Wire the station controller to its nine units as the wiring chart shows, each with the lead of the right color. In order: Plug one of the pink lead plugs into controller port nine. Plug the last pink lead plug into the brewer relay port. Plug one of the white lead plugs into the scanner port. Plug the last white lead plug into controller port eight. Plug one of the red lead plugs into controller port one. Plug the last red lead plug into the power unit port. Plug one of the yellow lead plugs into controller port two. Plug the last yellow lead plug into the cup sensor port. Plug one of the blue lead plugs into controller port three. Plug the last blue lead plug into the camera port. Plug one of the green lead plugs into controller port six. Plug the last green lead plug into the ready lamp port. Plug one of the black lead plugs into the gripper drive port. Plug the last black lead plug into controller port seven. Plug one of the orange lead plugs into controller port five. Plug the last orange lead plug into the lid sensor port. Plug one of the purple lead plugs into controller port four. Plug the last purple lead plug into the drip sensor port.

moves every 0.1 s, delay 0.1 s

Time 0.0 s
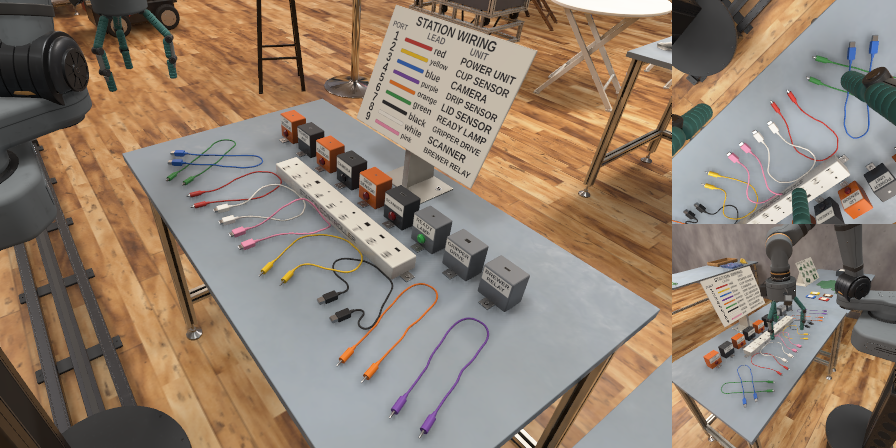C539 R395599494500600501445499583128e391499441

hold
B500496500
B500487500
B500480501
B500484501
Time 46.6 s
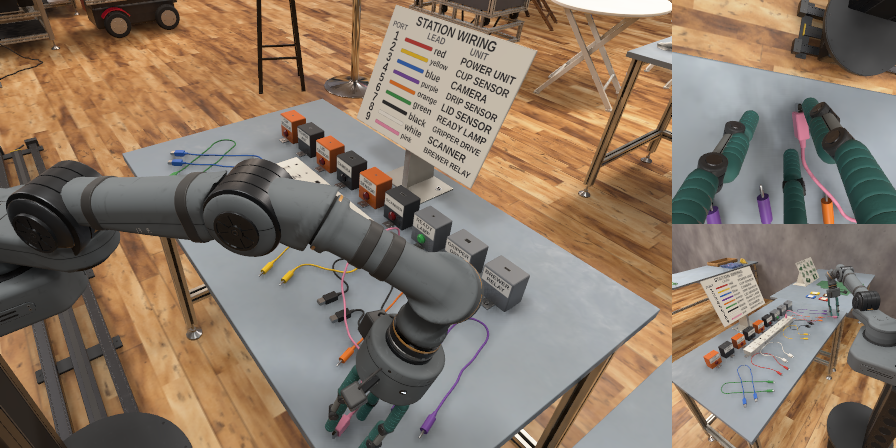C539 R506669337469595496405469506050e475584356

R505469502490528498460
R502475503487537497460
R498482502485542497463
R497487503485542497500
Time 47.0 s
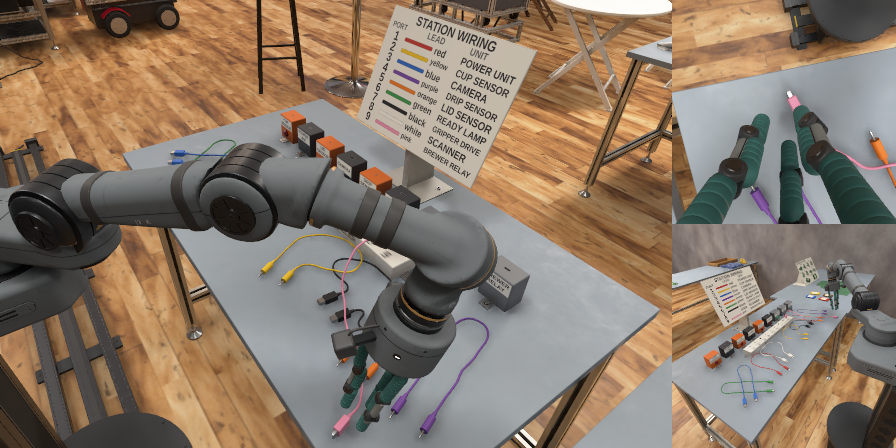C539 R508657338471595495417477550024e474580357

R497488503486542496500e496489513
R497489503486543495500
R497490503486543495500
R497492502487542496500
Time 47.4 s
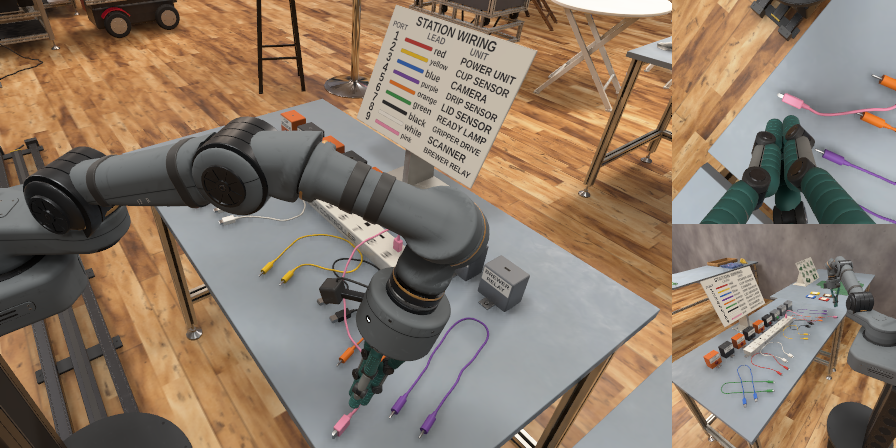C539 R507651340474596493472499596002e471574364

R498493502487543496500
R498493503487543495500
R497494503488543494500
R497495503488543494500
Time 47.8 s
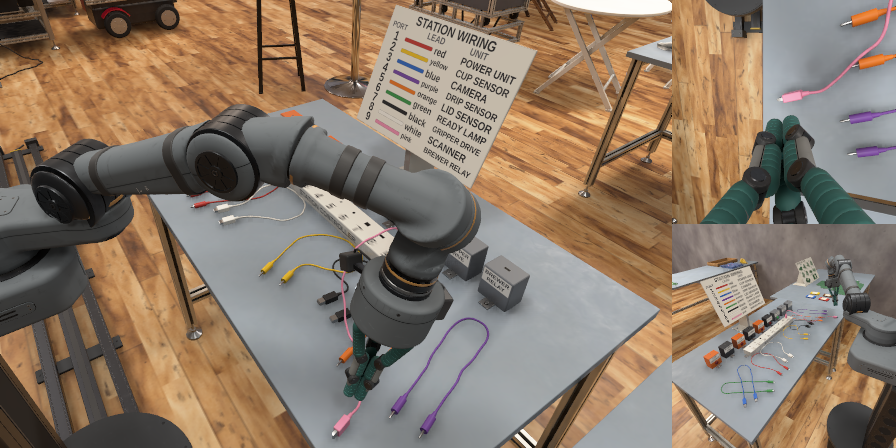C539 R506649340476597492528515595002e470573367

R498496502489543495500e495504508
R498496502489543495500e495507509
R497498502489543494500e495507509
R497499503490543494500
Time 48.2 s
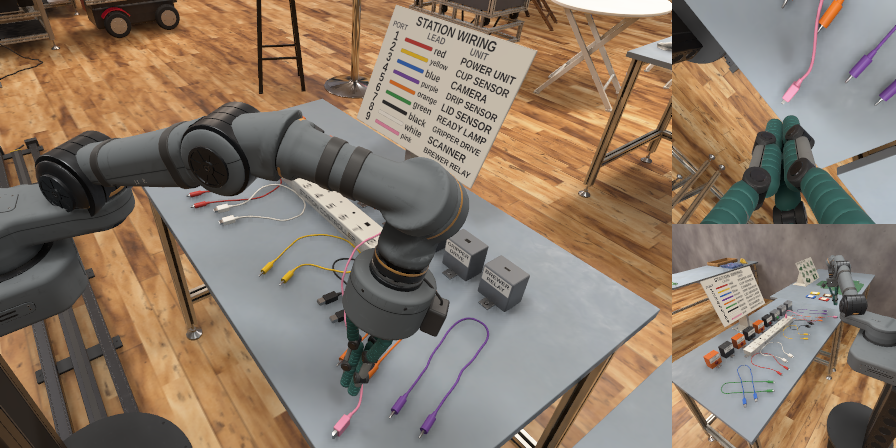C539 R505647342479597491585522548002e466574372

R497500503491544494500
R498500502491544494500
R498501503491544494500
R498502503492544494500e494513506
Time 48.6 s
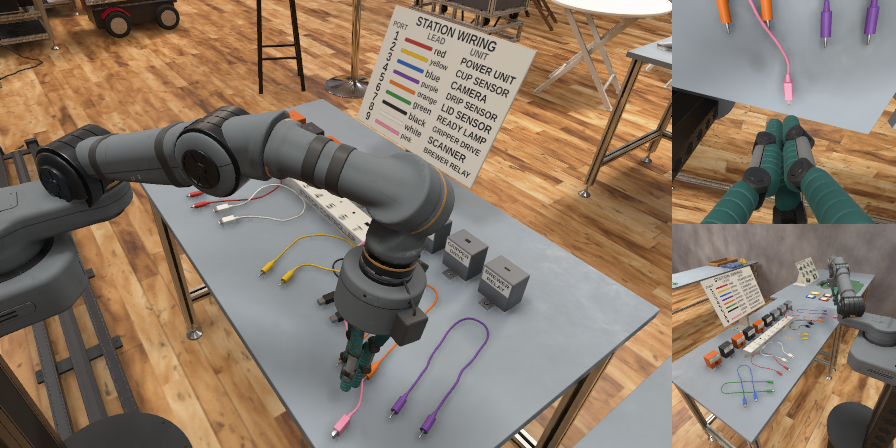C539 R504647342482598491598517491002e464576374

R498503503492544494500
R497505502493544494500
R497505503493544494500
R497505503494544494500
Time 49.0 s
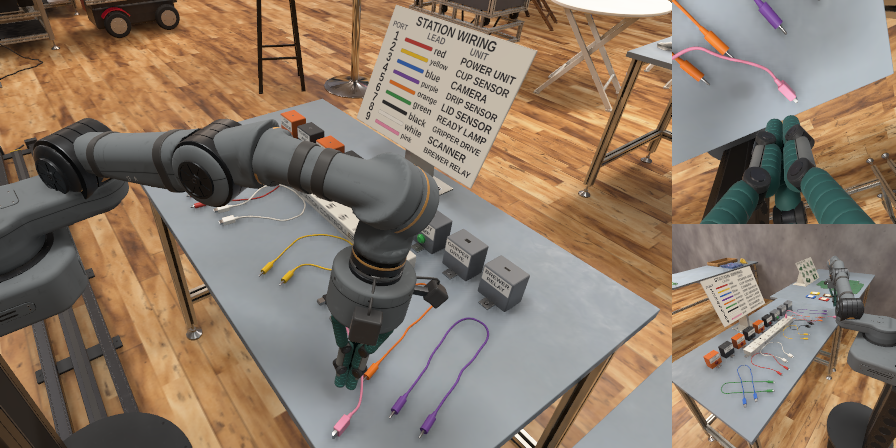C539 R503649344486599492566503425002e461583377

R498506503494543494500
R498507502495540495500
R498506502496536496500e495507503
R498505501497528496500e495499502
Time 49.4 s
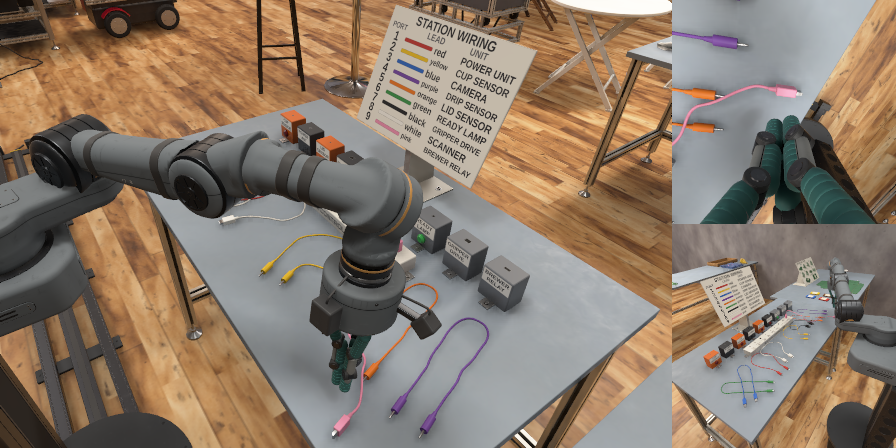C539 R502651345489599492511493401002e458588378

R499503501498520497500
R500501501499511498500
R500500500
hold
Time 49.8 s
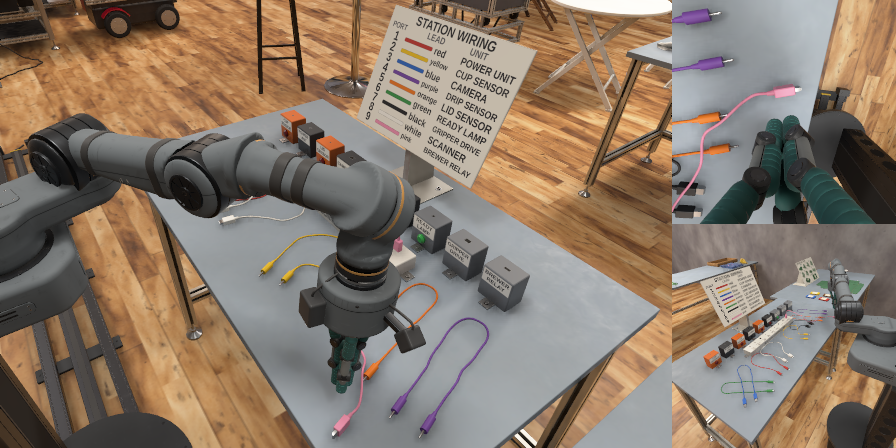C539 R501652345491599492492491401002e457588379

hold
R503508495501499498500e497503497
R506517490502499495500e496506492
R507522487503499493500
R507523487503499492500e491513490
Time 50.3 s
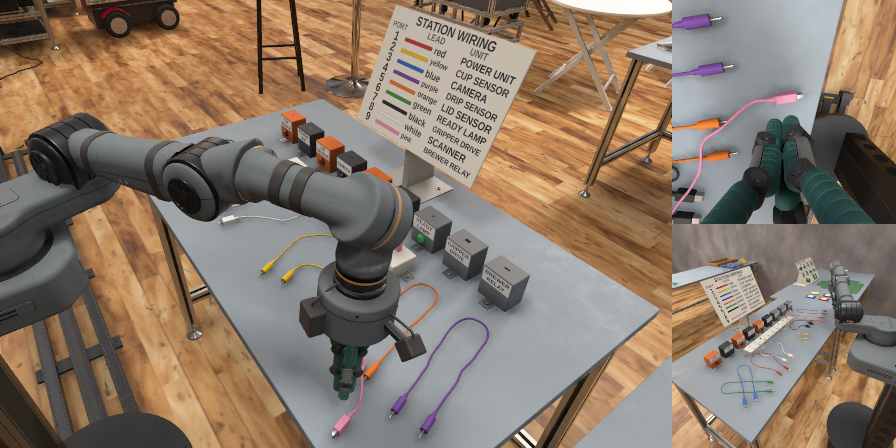C539 R503655343494600493493493401002e457590377

R506523490502499494500e494509492
R504521493501500496500
R503518496500500497500
R501515499
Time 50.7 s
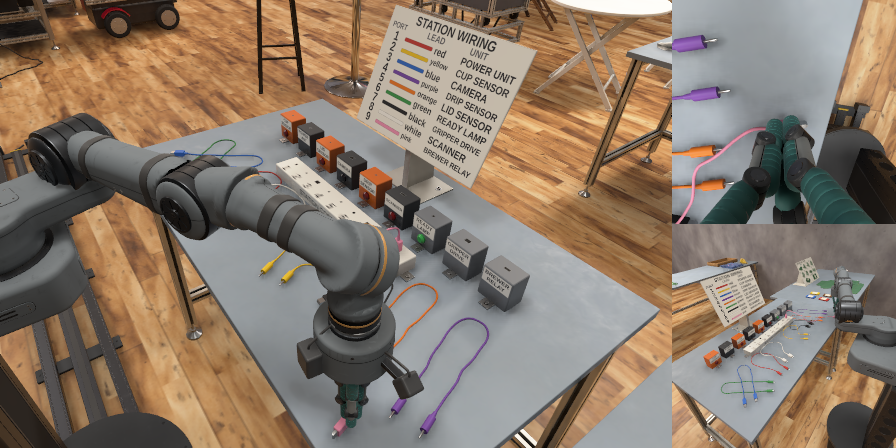C539 R505665339502600496493497400002e455594374

R500511500
R500508500
R500504499
hold
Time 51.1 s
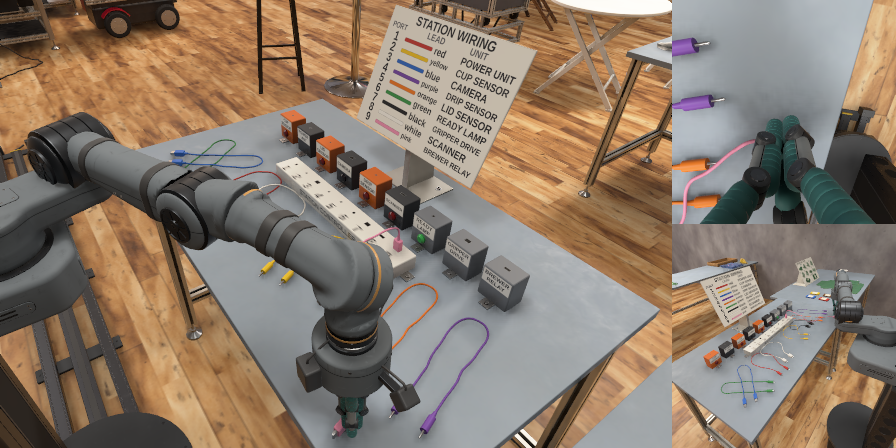C539 R505670338503600496493497400002e454598374

R502503498
R504503497
R505503496
R505503496
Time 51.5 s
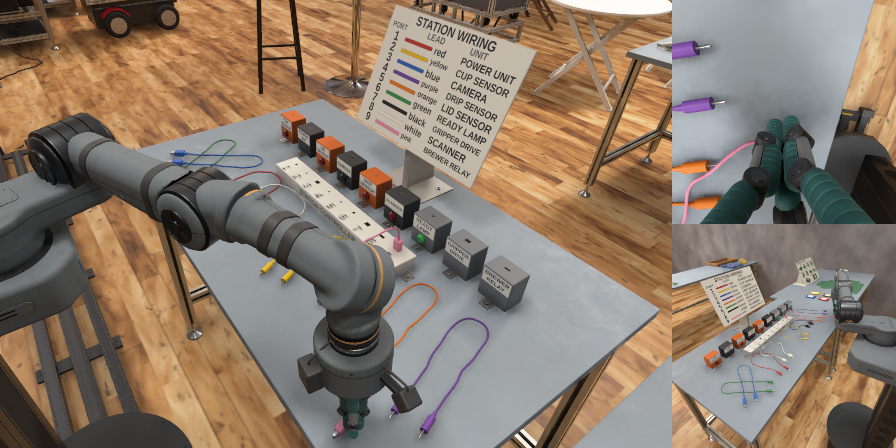C539 R506670338503600496493497400002e455598373

R504503496
R504503497
R504502497
R504501497
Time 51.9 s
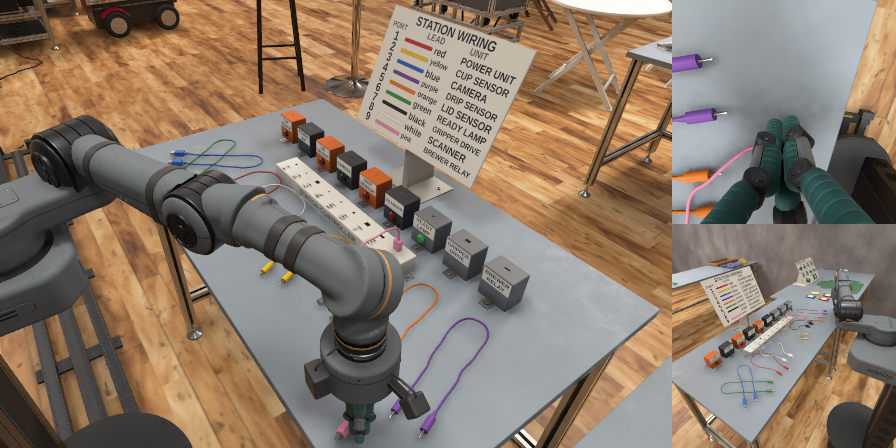C539 R508670336503600496493497400002e457598371

R503501497
R503501497
R504501497
R504502497
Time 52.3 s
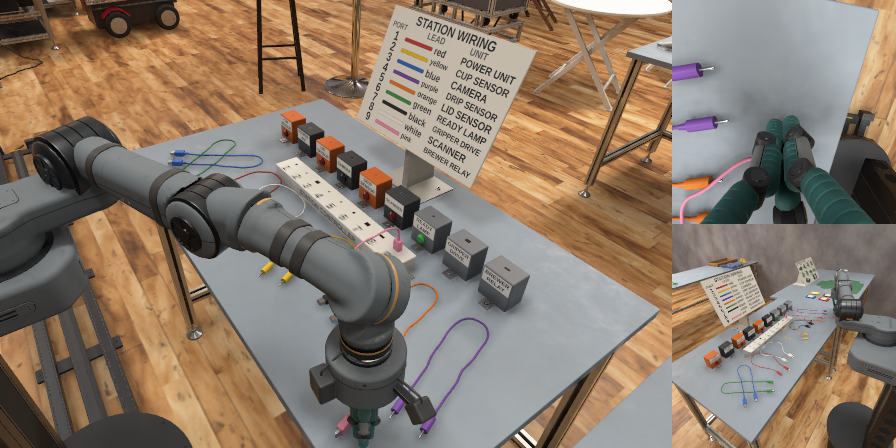C539 R510671335503600496493497400002e459598370

R505501496
R506498495
R506489496
R504481497
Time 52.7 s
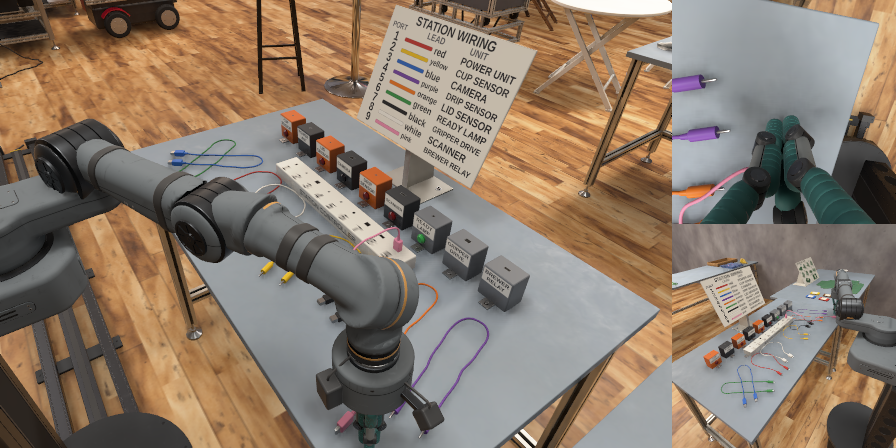C539 R512671333503600496493497400002e461597368

R502485498
R500494500
hold
hold
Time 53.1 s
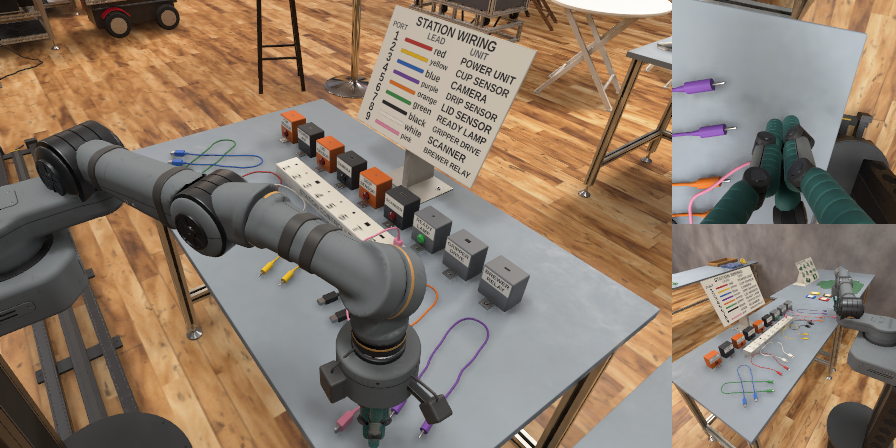C539 R513666332503600496493497400002e461595367

R501499500500500500510
R501499499500500500536
R500499500
R500497500
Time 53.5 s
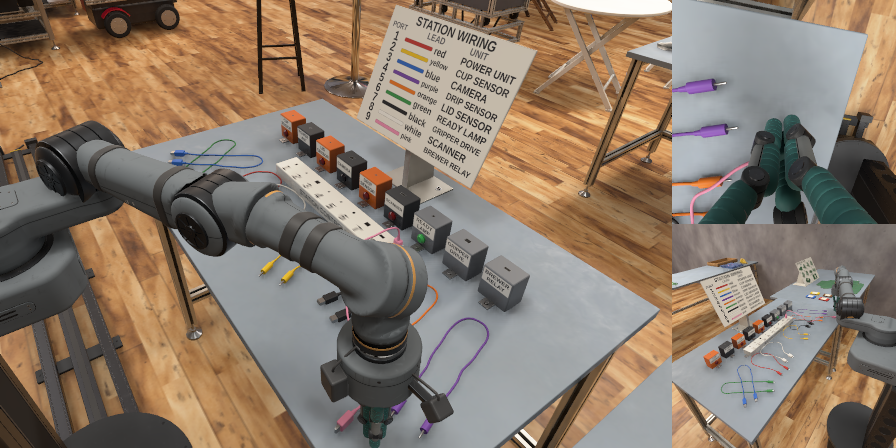C539 R513665332503600496493497400010e461594367

R500490500
R498483502
R490477510499498503500
R482474519498497505507
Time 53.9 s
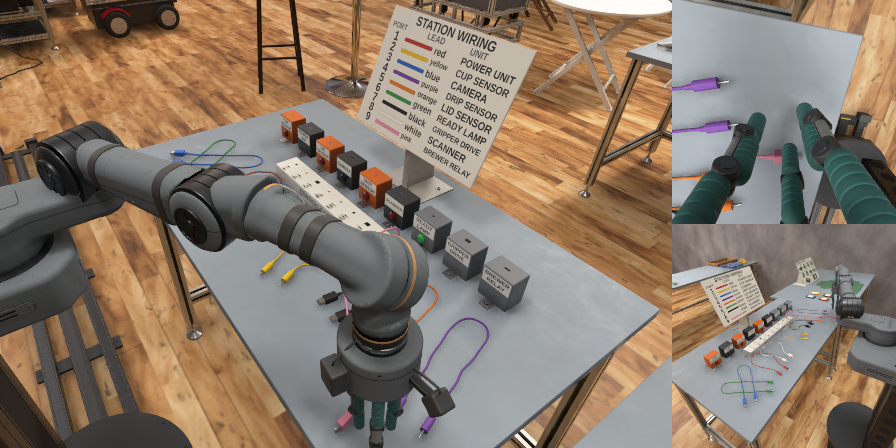C539 R512660333503600496493496400038e460589369

R477479526498496506500
R475487527497496507500
R478494523498496507500
R484497517498497506500
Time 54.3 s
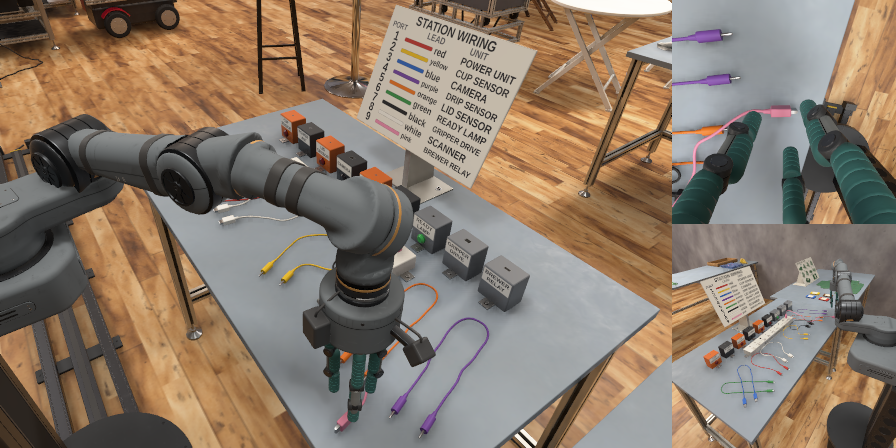C539 R503652344495600492500492400045e455583379

R491499508e498500508
R497500503e501502502
Re501503500
hold
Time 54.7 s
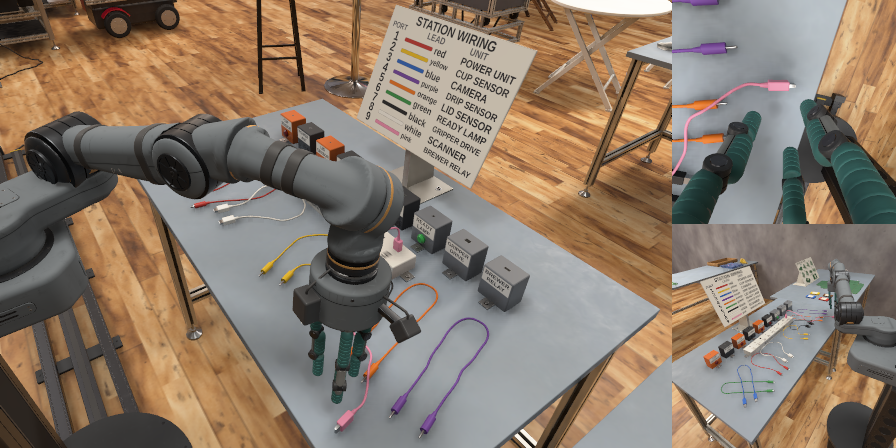C539 R499652347492599491502491400045e454583382

hold
R505512498500501500486
R511523496
R514532495500501500500
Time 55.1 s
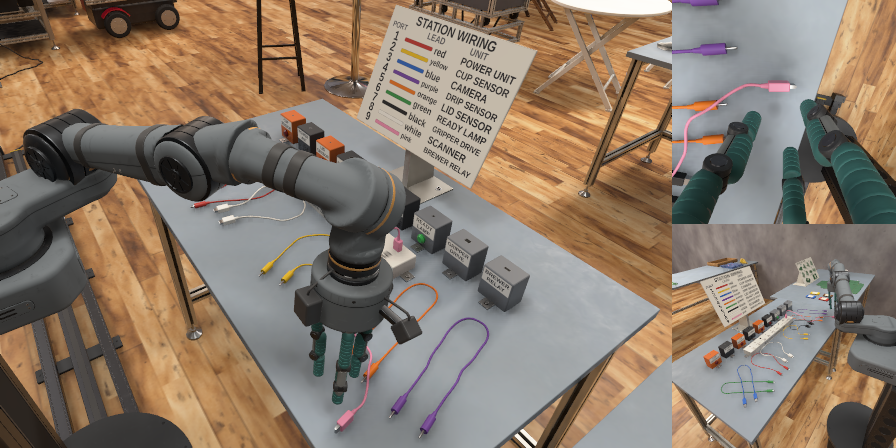C539 R501655346491599491501491400042e456587380

R514533494
R510530495500501499500
R505526497
R501520499
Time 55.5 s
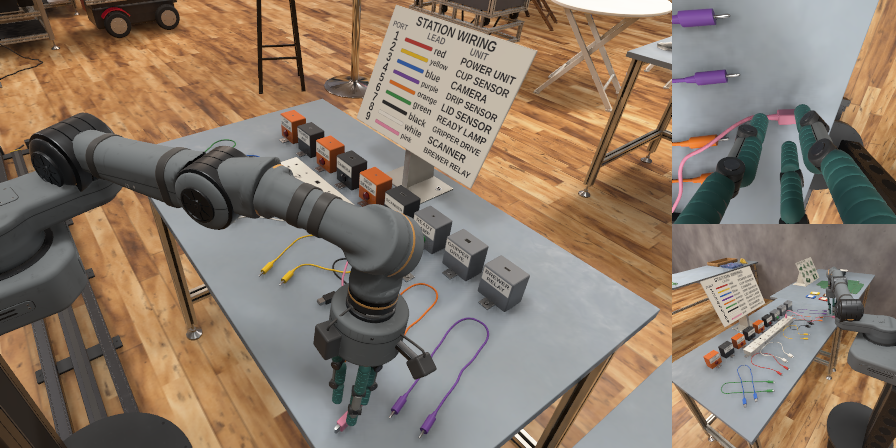C539 R505667344491599491500491400031e460594378

R500514499
R499508500
R499505500500500500469
hold
